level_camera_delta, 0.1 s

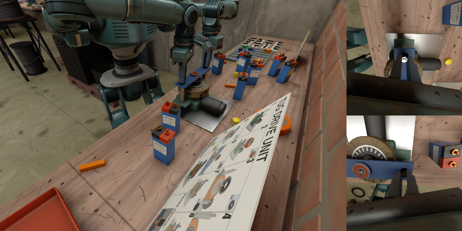R 39 282 563, 1 100 1, -34 1 -94, 12. L 153 281 718, 0 100 -1, 67 -1 -74, 12. Base. Camera 1315, 1 64 77, 100 -1 0

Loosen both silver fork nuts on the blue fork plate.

R500500496499500501488 L501500500500498500488
